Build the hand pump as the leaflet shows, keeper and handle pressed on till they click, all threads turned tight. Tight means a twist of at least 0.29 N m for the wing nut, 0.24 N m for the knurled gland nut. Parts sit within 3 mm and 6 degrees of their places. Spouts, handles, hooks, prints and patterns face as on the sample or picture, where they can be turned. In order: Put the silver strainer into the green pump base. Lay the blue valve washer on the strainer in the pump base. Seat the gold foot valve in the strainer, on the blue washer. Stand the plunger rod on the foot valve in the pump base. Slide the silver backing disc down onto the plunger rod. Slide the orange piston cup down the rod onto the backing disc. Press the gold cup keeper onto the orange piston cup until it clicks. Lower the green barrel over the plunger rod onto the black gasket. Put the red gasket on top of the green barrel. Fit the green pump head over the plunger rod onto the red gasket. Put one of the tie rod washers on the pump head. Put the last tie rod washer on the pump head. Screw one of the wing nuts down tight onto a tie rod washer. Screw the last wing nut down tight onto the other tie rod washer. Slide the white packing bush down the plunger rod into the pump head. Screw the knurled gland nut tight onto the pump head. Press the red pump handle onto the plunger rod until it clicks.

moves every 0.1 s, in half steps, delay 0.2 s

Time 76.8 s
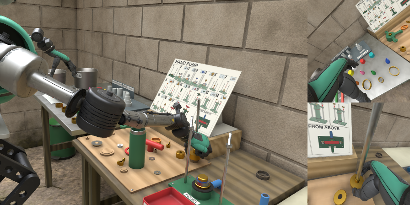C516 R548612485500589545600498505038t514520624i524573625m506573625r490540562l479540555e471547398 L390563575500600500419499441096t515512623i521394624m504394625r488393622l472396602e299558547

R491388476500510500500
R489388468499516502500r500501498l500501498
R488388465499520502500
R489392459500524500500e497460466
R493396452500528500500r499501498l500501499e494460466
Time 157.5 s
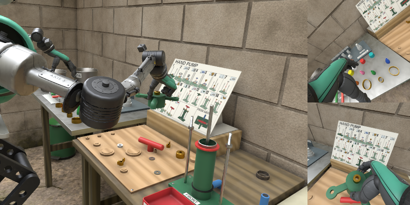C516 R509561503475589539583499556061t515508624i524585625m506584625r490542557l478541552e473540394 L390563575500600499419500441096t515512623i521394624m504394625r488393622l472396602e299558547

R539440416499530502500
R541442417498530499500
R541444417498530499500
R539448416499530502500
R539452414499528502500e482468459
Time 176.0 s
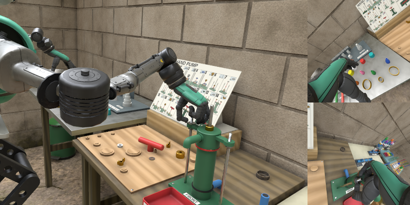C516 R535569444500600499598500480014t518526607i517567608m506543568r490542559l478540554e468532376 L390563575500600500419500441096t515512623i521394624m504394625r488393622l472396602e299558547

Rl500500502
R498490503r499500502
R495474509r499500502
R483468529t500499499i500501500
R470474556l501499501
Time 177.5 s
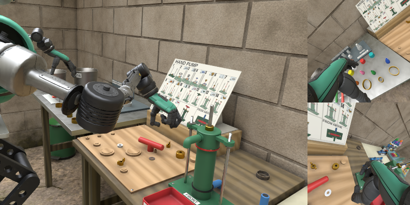C516 R515588474500600498599500485020t517522606i517571607m506543574r490540566l479539559e471544395 L390563575500600500419500441096t515512623i521394624m504394625r488393622l472396602e299558547

R472590532500492500500e490534524
R476582530500494500500e488532525
R483566520501496498500
R492548509
R496530502
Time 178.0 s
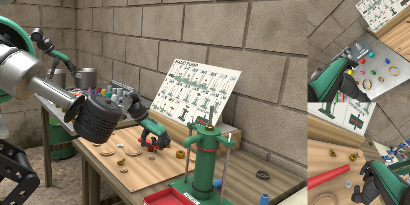C516 R507613484500600498600500493020t517522606i517571607m506543574r490540566l479539559e469553402 L390563575500600500419500441096t515512623i521394624m504394625r488393622l472396602e299558547

hold
hold
hold
R501510498
R501518498
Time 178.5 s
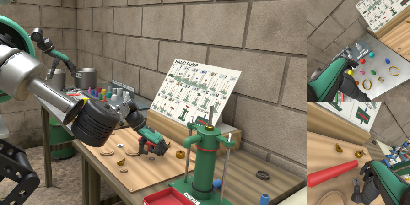C516 R506620485500600498600499494020t517522606i517571607m506543574r490540566l479539559e467556404 L390563575500600500419500441096t515512623i521394624m504394625r488393622l472396602e299558547

R500520500
R500514500
R500508500
hold
hold
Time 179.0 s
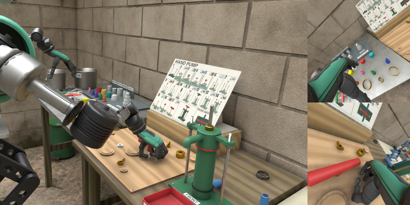C516 R506624485500600498600499494020t517522606i517571607m506543574r490540566l479539559e466558404 L390563575500600500419500441096t515512623i521394624m504394625r488393622l472396602e299558547

Rt500504501i500496501
hold
Rt500504500i500495500
Ri500495500
Rt500502499i500495500
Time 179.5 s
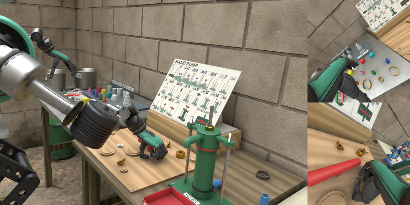C516 R507624485501600498600499494015t517526607i517568608m506543574r490540566l479539559e466558404 L390563575500600500419500441096t515512623i521394624m504394625r488393622l472396602e299558547

Rt500502500i500495500
Rt501503500i501495500
Rt500499500i500500501
Rt500501499i500498499m500500499r500500499l500500499
Rt500502499m500500497r500500497l500500497
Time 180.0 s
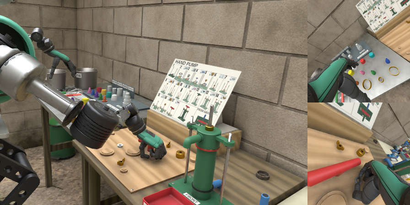C516 R507624485501600498600499494010t517528607i518563608m506543574r490540566l479539559e466558404 L390563575500600500419500441096t515512623i521394624m504394625r488393622l472396602e299558547

Rt500503499i500497499
Rm500500497r500500497l501501497
Rm500500497r500500497
Ri501496499m500500497l501501498
Rm500500497r500501498l500501498
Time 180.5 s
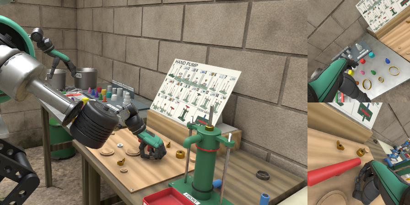C516 R506624485501600498600499494009t517529607i518563608m506543570r490540562l479540556e466558404 L390563575500600500419500441096t515512623i521394624m504394625r488393622l472396602e299558547

R500496500
R500486500
R502476501
R500472500
R503462495
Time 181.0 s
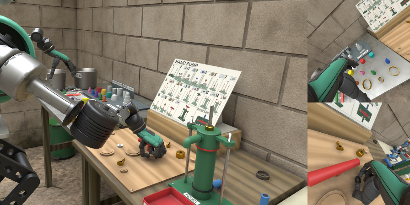C516 R506622485500600498600499494009t518529607i518563608m506543567r490541560l478541554e467557404 L390563575500600500419500441096t515512623i521394624m504394625r488393622l472396602e299558547

R509446484
R516428477
R522416466
R526408459e512456459
R526406455e512452456
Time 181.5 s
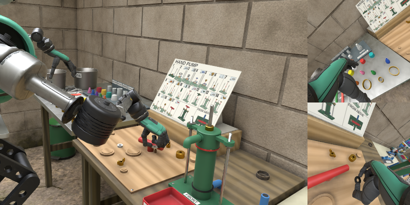C516 R509607482501600499600499494008t518529607i518563608m506543567r490541560l478541554e468553400 L390563575500600500419500441096t515512623i521394624m504394625r488393622l472396602e299558547

R529404454
R529406454
R530408453499500502500
R531410451
R535412448
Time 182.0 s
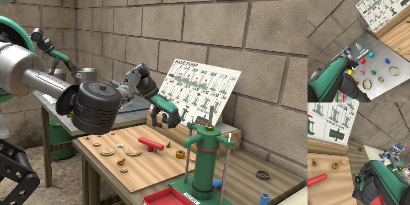C516 R516582469500600499600499494008t518529607i518563608m506543567r490541560l478541554e471542389 L390563575500600500419500441096t515512623i521394624m504394625r488393622l472396602e299558547

R536414447
R539416441
R541420438e493462468
R544426436
R546430432
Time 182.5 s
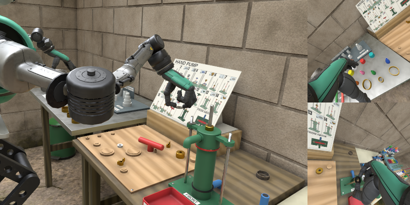C516 R526558454500600498600500494008t518529607i518563608m506543567r490541560l478541554e470532380 L390563575500600500419500441096t515512623i521394624m504394625r488393622l472396602e299558547

R551440428
R557454422500500500500
R561472420
R563490419
R565514420
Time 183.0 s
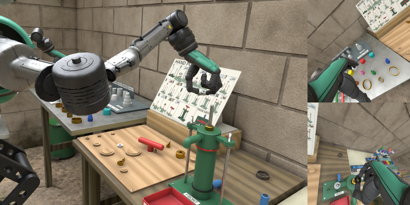C516 R540543434499600498600501494008t518529607i518563608m506543567r490541560l478541554e468525373 L390563575500600500419500441096t515512623i521394624m504394625r488393622l472396602e299558547

R563536423
R549554440
R527570465
R512570486
R503554495
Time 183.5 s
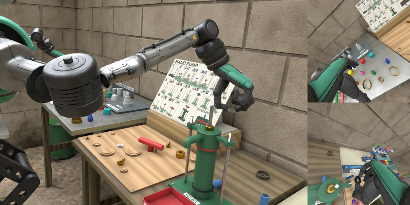C516 R555551415499600498600501494008t518529607i518563608m506543567r490541560l478541554e465525369 L390563575500600500419500441096t515512623i521394624m504394625r488393622l472396602e299558547

R500532500
hold
hold
hold
hold
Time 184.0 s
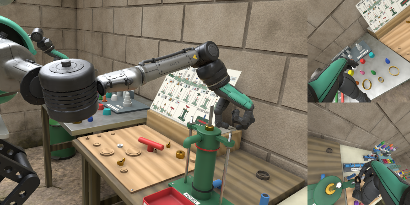C516 R556561414499600498600500494008t518529607i518563608m506543567r490541560l478541554e463527367 L390563575500600500419500441096t515512623i521394624m504394625r488393622l472396602e299558547

hold
R499500502
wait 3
R498504496501500498500
R496510495502500497500
R498508496
R499506497
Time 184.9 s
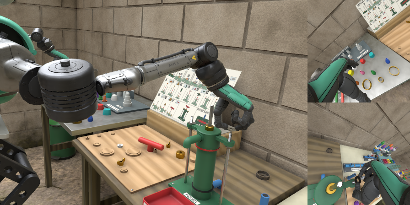C516 R556562414500600499600500494008t518529607i518563608m506543567r490541560l478541554e463527367 L390563575500600500419500441096t515512623i521394624m504394625r488393622l472396602e299558547

R500510500
R500514500
R500516500
R500518500
R500518500
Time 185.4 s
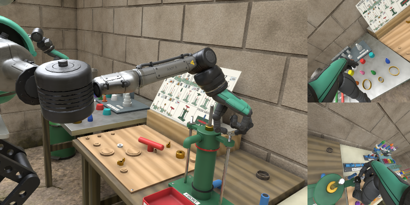C516 R556565414501600499600499494008t518529607i518563608m506543567r490541560l478541554e462527366 L390563575500600500419500441096t515512623i521394624m504394625r488393622l472396602e299558547

R500518500
hold
hold
hold
Rt500501500i500498499
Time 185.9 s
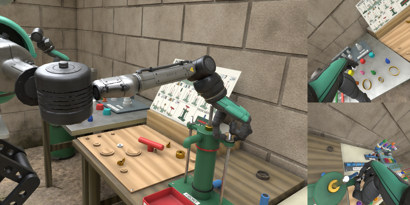C516 R556569414501600499600499494008t518529607i518563608m506543567r490541560l478541554e462528365 L390563575500600500419500441096t515512623i521394624m504394625r488393622l472396602e299558547

R500500500t499500500i500499500
Rt500499500i500501500
Rt500498500i500502500
Rt500497500i500504500
Rt500495500i499507499m500500504r500500502l500499502
Rm500500505r500499505l500498503
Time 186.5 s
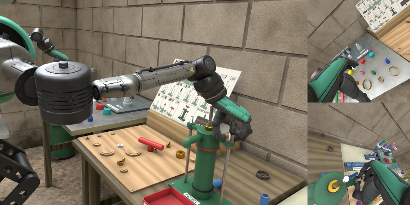C516 R556569414501600499600499494010t517528607i518563608m506543567r490541560l478541554e462528365 L390563575500600500419500441096t515512623i521394624m504394625r488393622l472396602e299558547

Rm500500505
Rm500500504r500499503l501499503
Rr500500502
R500494500
R500484500l500500501
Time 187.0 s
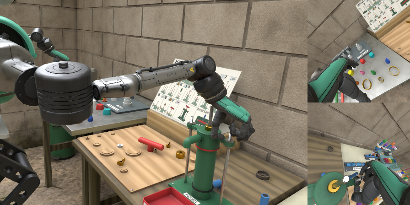C516 R556569414501600499600499494018t517523607i517570607m506543573r490540564l478539557e462528365 L390563575500600500419500441096t515512623i521394624m504394625r488393622l472396602e299558547

R498478499l500500501
R498478499e502490501
R500484500e502490501
hold
hold
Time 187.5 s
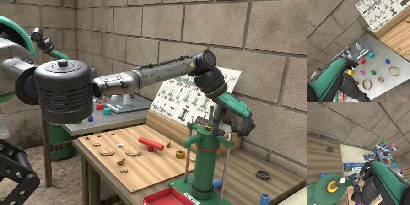C516 R556565414501600499600499494018t517523607i517570607m506543574r490540566l479539559e462527365 L390563575500600500419500441096t515512623i521394624m504394625r488393622l472396602e299558547

hold
Ri500500501
Rt500499504i499503506
Rt500490513i497514515
Rt502476516i498527515
